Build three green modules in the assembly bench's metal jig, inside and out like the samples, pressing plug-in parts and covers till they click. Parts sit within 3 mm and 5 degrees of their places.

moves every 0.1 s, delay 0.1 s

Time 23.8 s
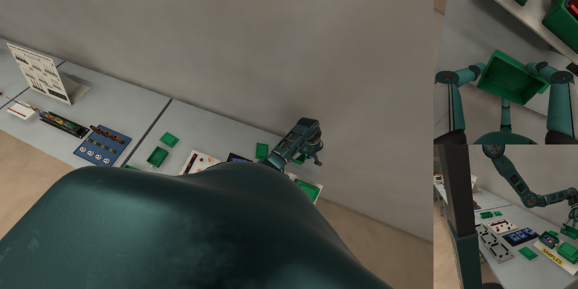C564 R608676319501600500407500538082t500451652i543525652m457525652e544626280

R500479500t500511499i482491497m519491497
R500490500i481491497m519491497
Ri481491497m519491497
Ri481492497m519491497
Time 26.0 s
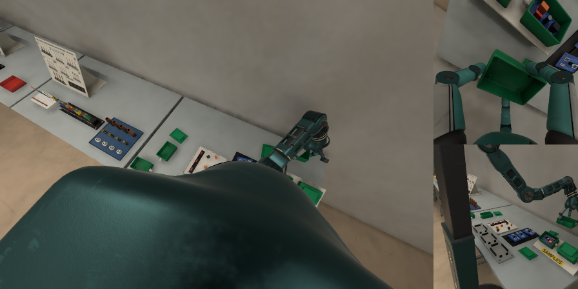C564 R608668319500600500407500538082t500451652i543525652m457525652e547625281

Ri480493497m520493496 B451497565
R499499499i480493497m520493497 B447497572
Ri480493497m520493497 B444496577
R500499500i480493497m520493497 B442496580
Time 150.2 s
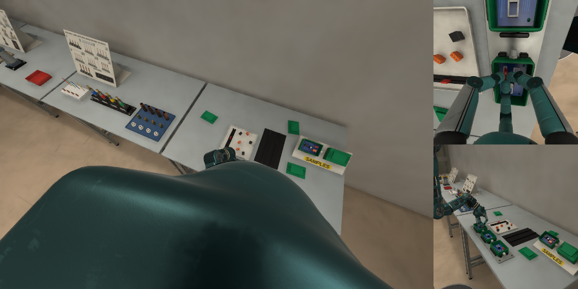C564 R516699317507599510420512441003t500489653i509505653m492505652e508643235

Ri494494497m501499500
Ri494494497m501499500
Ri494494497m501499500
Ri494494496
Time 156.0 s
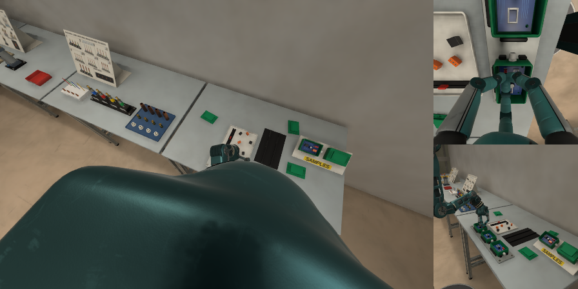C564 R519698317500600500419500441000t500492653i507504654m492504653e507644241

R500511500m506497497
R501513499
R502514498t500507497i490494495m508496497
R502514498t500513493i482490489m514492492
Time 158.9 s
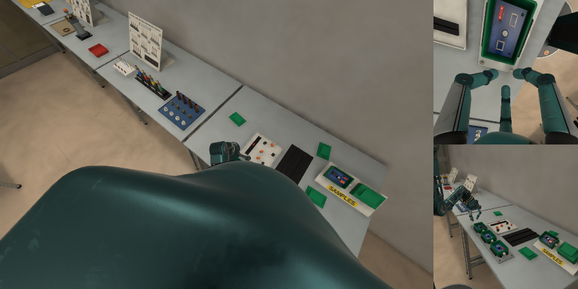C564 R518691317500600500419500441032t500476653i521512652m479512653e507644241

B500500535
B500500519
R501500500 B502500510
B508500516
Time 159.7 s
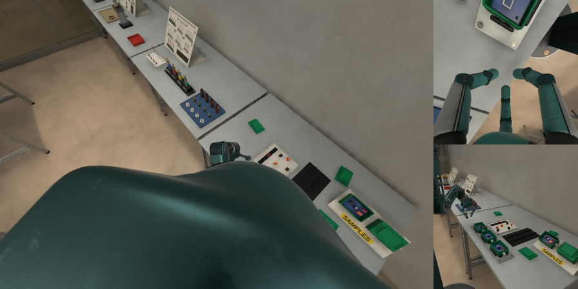C564 R519691317500600501419501441032t500476653i521512652m479512653e507644242

R499501501 B531502572
B530502569
B527502561
B522501549
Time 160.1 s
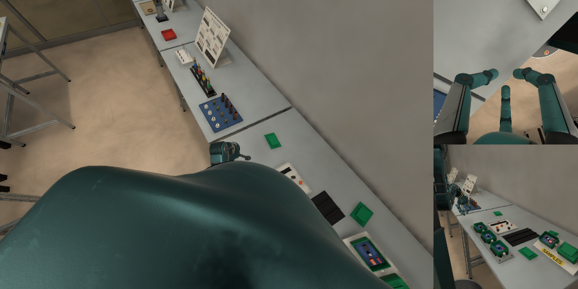C564 R518692317500600500419500441032t500476653i521512652m479512653e507644241

B515501533
B507500516
R501499498
hold
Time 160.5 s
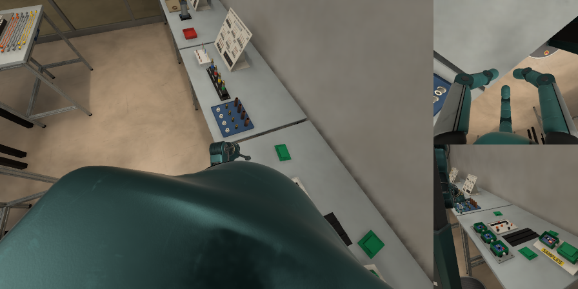C565 R518692316500600500419500441032t500476653i521512652m479512653e507644240

R500499498
hold
hold
R506501500500503500500
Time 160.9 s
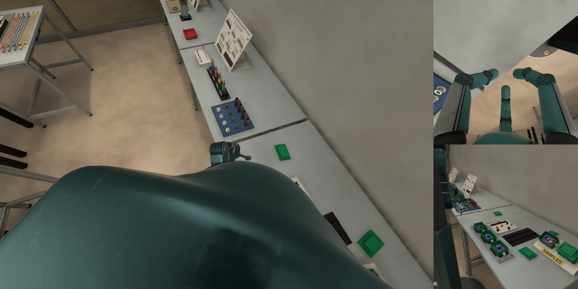C564 R519691317500600501419501441032t500476653i521512652m479512653e507644242

R514501497500507501500
R529501491501513501500
R541502487501518502500
R550503481501522502500
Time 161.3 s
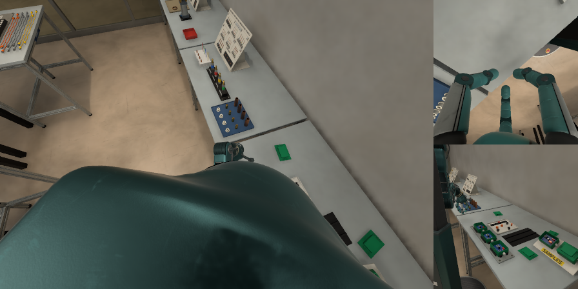C564 R525692315499600501414500450032t500476653i521512652m479512653e507644241

R553503478502524502500
R552503472502525501500
R550503468502525501500
R547503463502525500500
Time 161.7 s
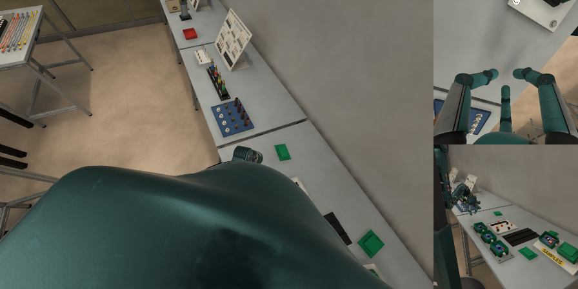C564 R546693306496600504402497481032t500476653i521512652m479512653e505644240

R545503461502525500500
R544503461502526500500
R545504463502526500500
R547505466502526500500
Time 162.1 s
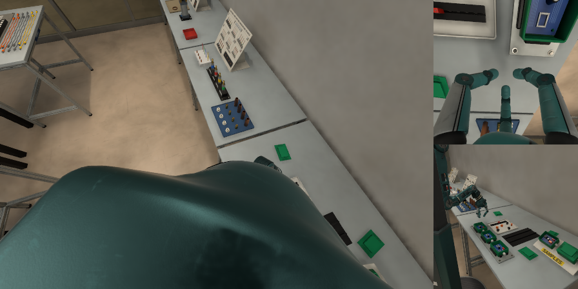C564 R565694291496599509402495517032t500476653i521512652m479512653e505644241

R548505468502525500500
R549505470502525499500
R549505471502525499500
R547505473501524499500
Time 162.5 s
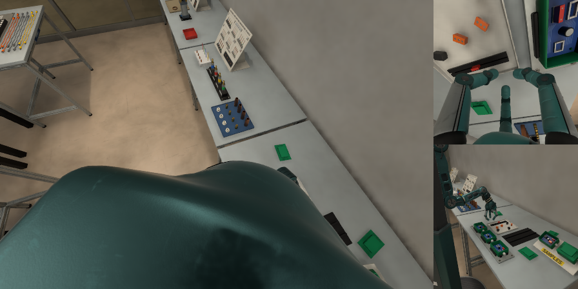C564 R585697277500599514414492551032t500476653i521512652m479512653e512644246

R542505475501522499500
R531504481501516499500
R519502488501510499500
R509500495
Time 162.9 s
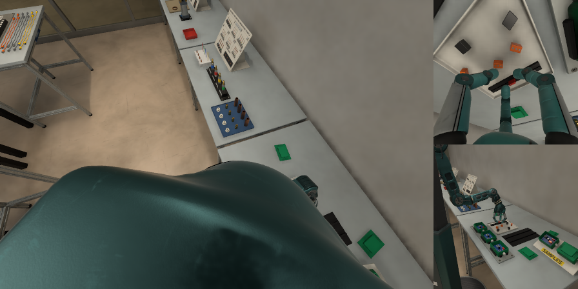C564 R601699267505599516433491574032t500476653i521512652m479512653e524642249

hold
hold
hold
hold
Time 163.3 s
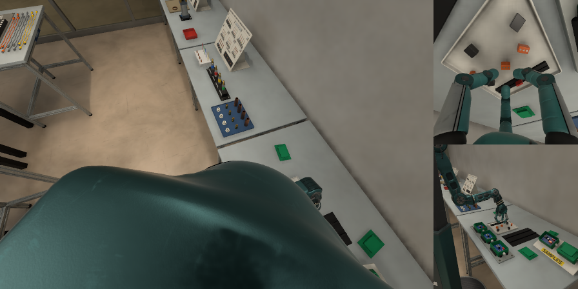C564 R604699266506598517436491576032t500476653i521512652m479512653e527641250

hold
hold
R500504500
R500508500
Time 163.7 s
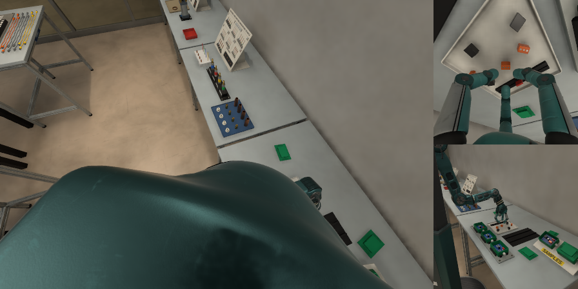C564 R604699266506598516436491576032t500476653i521512652m479512653e526641250

R500513500
R500515499
R500512499
R500507500
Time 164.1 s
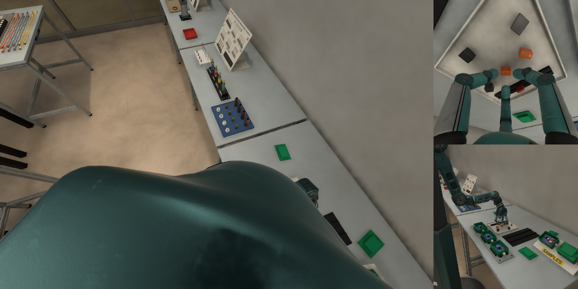C564 R604704265506598516436491576032t500476653i521512652m479512653e526641250

hold
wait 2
Rt500505500i496498500m505497500
hold
Rt500505500i496498500m505497500
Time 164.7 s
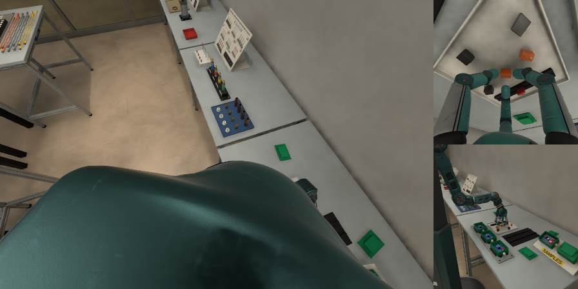C564 R604705266506598516436491576030t500477653i520512652m480512653e527641250

Rt500504500i496498500m503498500
Rt500503499i497498499m503498498
Rt500505497i493496496m507496496
hold
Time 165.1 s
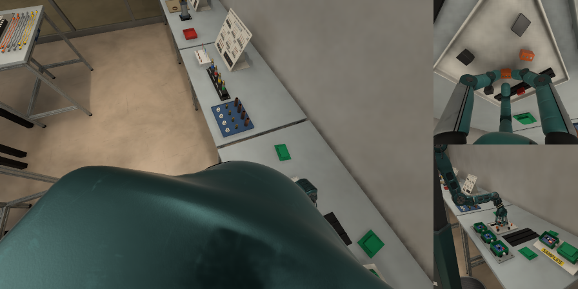C564 R604705266506598516436491576021t500481653i517510653m485509653e527641250

Rt500506498i493496497m505497498
hold
hold
hold
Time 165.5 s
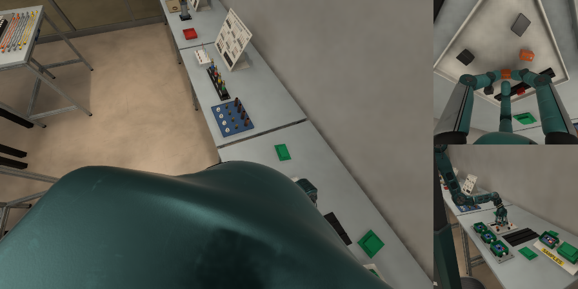C564 R604705266506598516436491576015t500482652i517510652m491505649e527641250

hold
R500499500
R500498500
R500494500
R500489500
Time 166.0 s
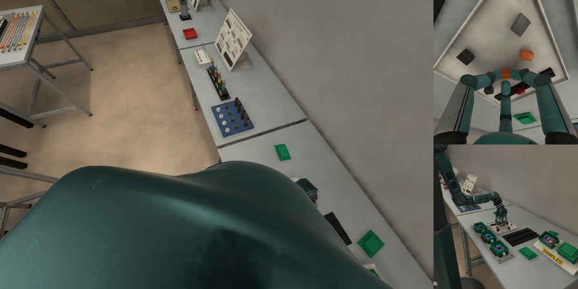C564 R604705266506598516436491576015t500482652i517510652m492505649e527641250

R500486500
R499488500
R500493500
R500497500
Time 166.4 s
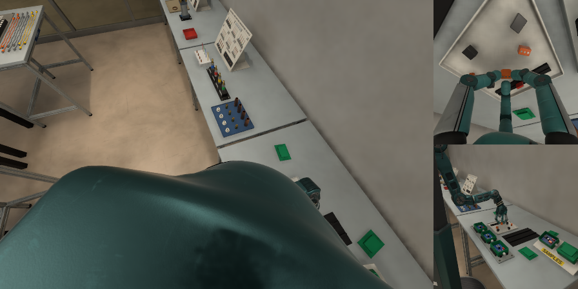C564 R604700266506598516436491576015t500482652i517510652m492505649e526641250

hold
hold
hold
R499497497500501500500
R498494491500503500500
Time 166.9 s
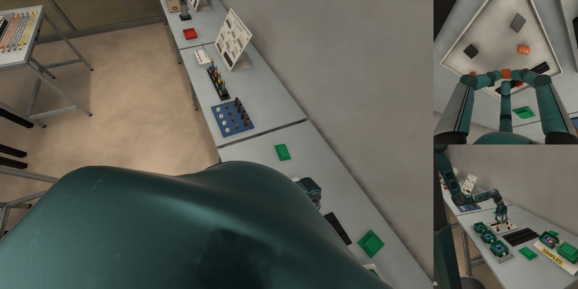C564 R604700266506598516436491576015t500482652i517510652m492505649e526641250

R494492477500507499500
R491491462500511499500
R488491451500515499500
R486491445500517499500
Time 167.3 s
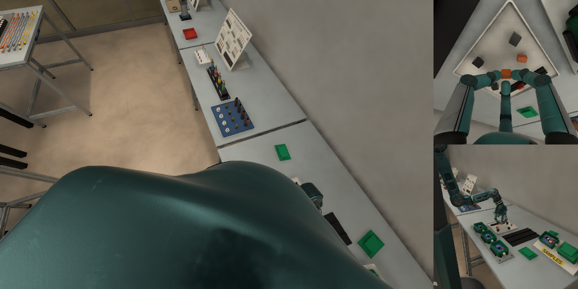C564 R602696257509598516443492582015t500482652i517510652m492505649e523642247

R486492442499517499500
R486493442499517499500
R486494442499517499500
R486495443499518498500
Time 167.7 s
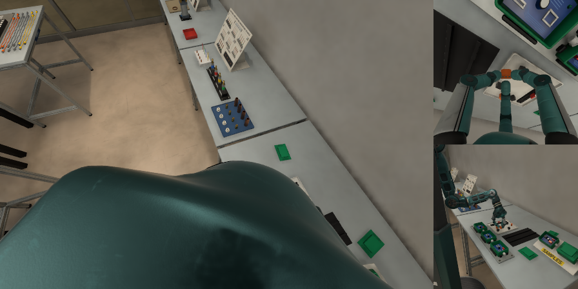C564 R597693233514598513465492593015t500482652i517510652m492505649e517643243

R487497443499518498500
R486499442499518499500
R487500442499517499500
R487501443498517499500
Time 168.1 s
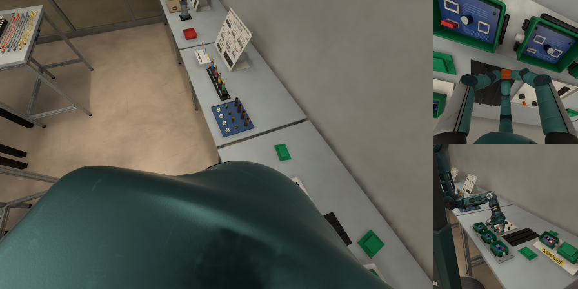C564 R591691209519598509490493599015t500482652i517510652m492505649e516643241

R488502445498517499500
R489503450499515499500
R492509464499511500500
R495515479499507500500
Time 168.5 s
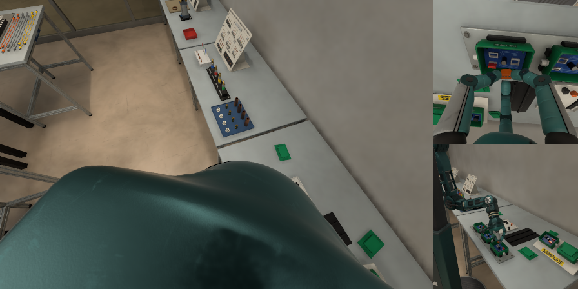C564 R585692186522597504513493599015t500482652i517510652m492505649e519643236

R498515491
R500510498
R501505500
R500502501499500500500
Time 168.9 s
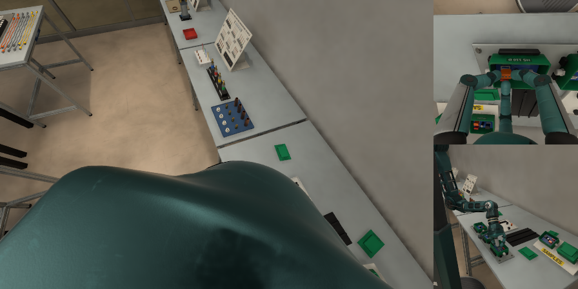C564 R584698180523597502519494598015t500482652i517510652m492505649e520642234

hold
hold
hold
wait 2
R501502499501500499500
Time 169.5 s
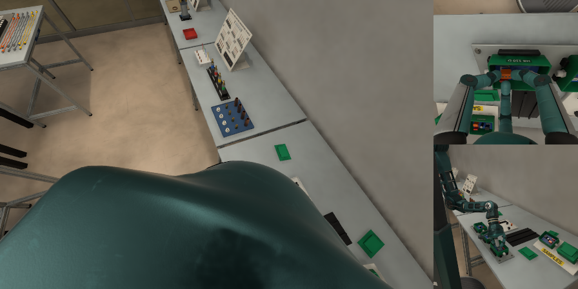C564 R584698180523597501519495598015t500482652i517510652m492505649e520642234

R502503498501500498500
R502503498
R501504500i492497497
R501504500
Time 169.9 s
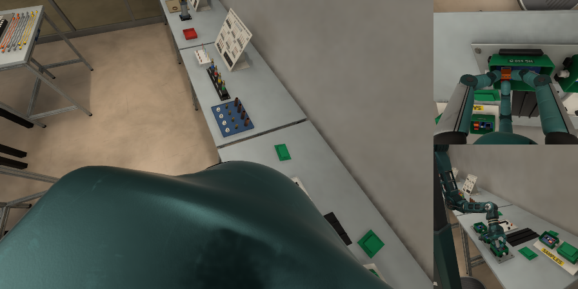C564 R585699180524597502519494598015t500482652i517510652m492505649e520642234

R500503500
Ri492497497
Ri492497497
Ri492497497
Ri492497497
Ri492497497
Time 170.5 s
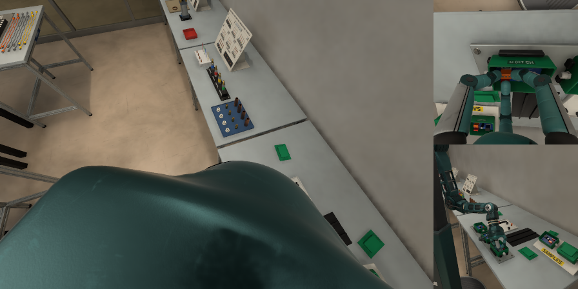C564 R585700180524597502519494598015t500482653i517510652m492505649e520642234

Ri492497497
Ri492497497
Ri492497497
Ri492497497
Ri492497497
Ri492497497
Rt500504498i494498498
Rt500501499i498499499
Rt500499500i501500500
Rt500499500i501501500m499501500
R500499500t500498500i502501500m498501500
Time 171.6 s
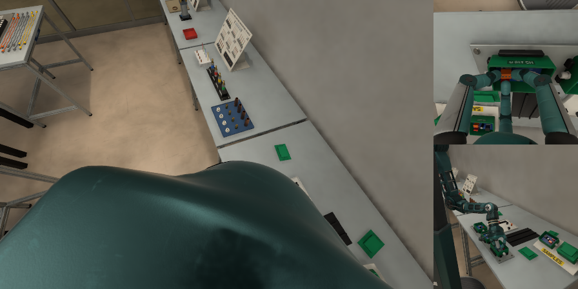C564 R585700180524597502519494598016t500482652i518510653m492505649e520642234

Rt500497500i502501500m497502500
R500500500t500495500i503502499m496502500
Ri502501500
Rt500494501
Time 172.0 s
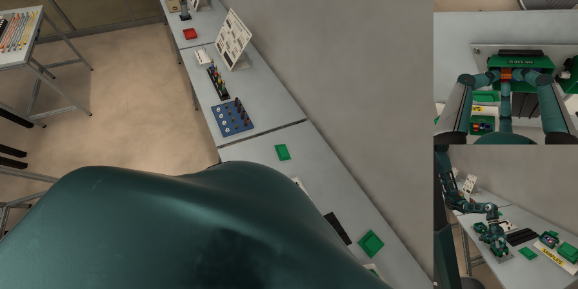C564 R585700180524597502519494598021t500480652i520512652m488507649e520642234

hold
Rt500494502
R500499499
R500498499t500494502
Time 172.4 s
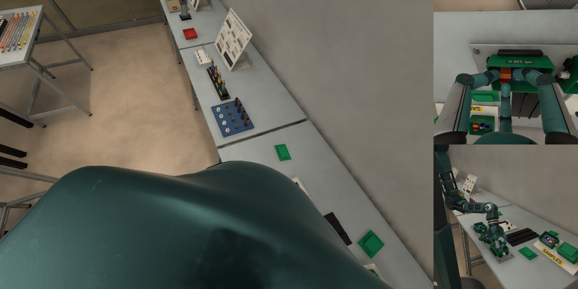C564 R585700180524597502519494598024t500479652i521512653m487507649e520642234

R500496499t500494502
R500494499
R500493499i499499500
R500494499
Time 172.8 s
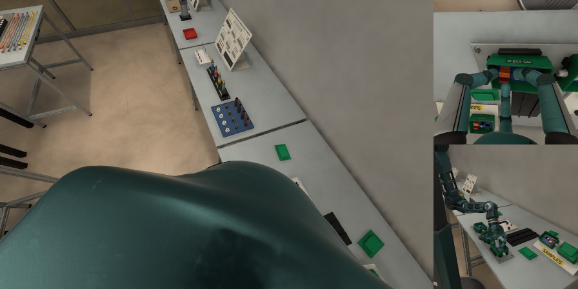C564 R585698180524597502519494598026t500475653i521512653m487507649e520642234

hold
R501499499t500499501
hold
R500500500t500501500
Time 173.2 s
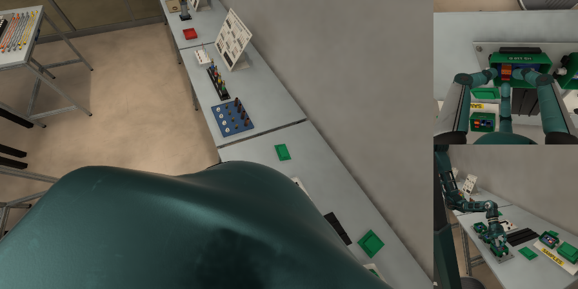C564 R585697180524597502519494598026t500474654i520512653m487507649e520642234

hold
Rt500501499
Rt500502499m496502502
Rt500502499m495503502
Rm494503503
hold
Rm497502501
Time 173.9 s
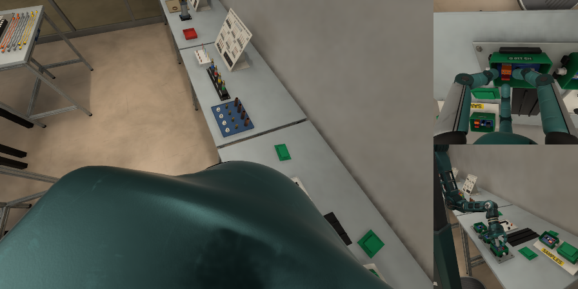C564 R585697180524597502519494598028t500476652i520512653m483510651e520642234

Rt500503500i497498500m501499501
R500500500500500502500t500505500i495497500m504498500
R500499500500500505500t500505500
R500499500500500508500t500505500i495497500m505497500
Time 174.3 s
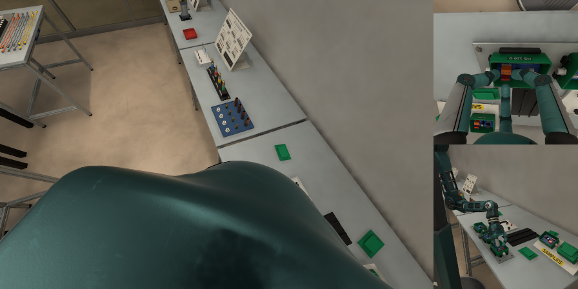C564 R585697180523597502519494598023t500480652i517510653m483510653e521642234

R500499500499500510500t500505500i495497500m504498500
R500500500499500511500t500505500i495497500m504498500
R500499500499500511500t500505500i495497500m505497500
R500499500499500509500t500505500i495497500
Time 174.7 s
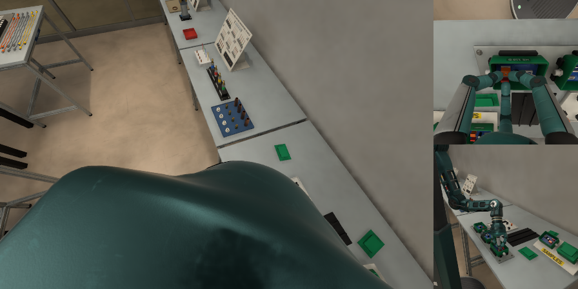C564 R584697180508600501520498598011t500486652i512507653m488507652e526641232

R500499500499500507500t500505500i495497500m504497500
Rt500505500i495497500m505497500
Rt500505500i496497499m505497500
Rt500502499i497499498m502499499
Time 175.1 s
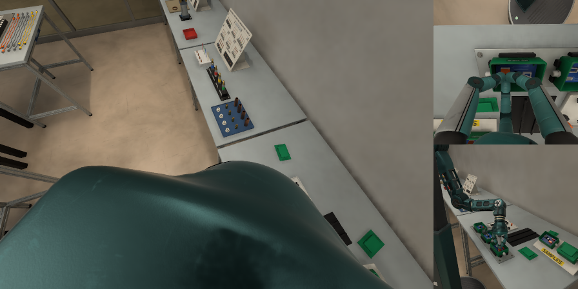C564 R584697180500600499520500598001t500491653i507504654m492505653e530640230

R500501500t500505497i493496496m506497496
R500504500t500505497i492496496m506496496
R500507500t500505498
R500509500
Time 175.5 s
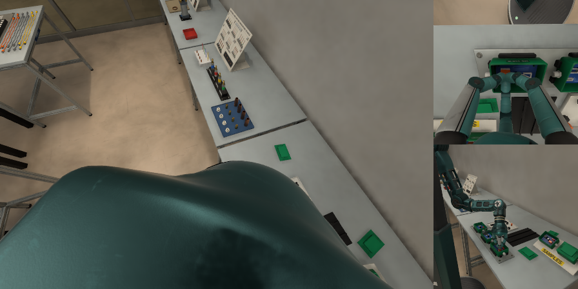C564 R584698180500600500520500598000t500492652i506504653m493504653e530639230

R500509500
R500512500t500507497i490494495m509495495
R500514500t500513494i483490490m516491490
Rt500517490i477487484m522487484
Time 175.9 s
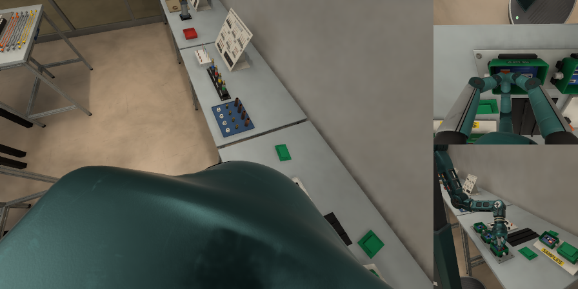C564 R585699179501600499520501598000t500492653i506503653m493504653e532639229

Rm521488485
Rt500513493i482489489m517490489
Rt500509496i487493493m512493493
R500512500t500506497i490494495m509495495
R500508500t500501498i496497497m504498497
R500501501t500492500i506503500m495503499
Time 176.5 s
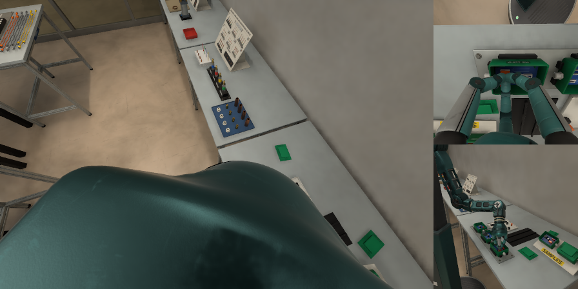C564 R585699179501600499520501598000t500493652i506503652m493504653e532639229

R502489504t500486500i513507500m489507499
R504477510501501499500t500487501i513507501m489507501
R508479525501502498500m491505501
R512490539501503497500
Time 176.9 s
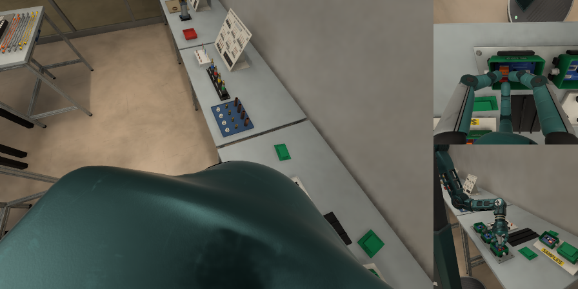C564 R584694182501600500520500598019t500481652i515508652m485509652e529640231

R517499549501504496500
R519503552502505495500
R520505554502505495500
R520505553502504495500
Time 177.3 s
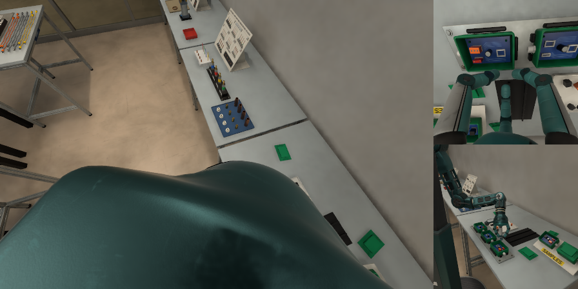C564 R592692200507600501526497597027t500478653i519511653m481511652e530640236

R519505554502504495500
R519505554502504495500
R519505554502505495500
R520505554502505496500
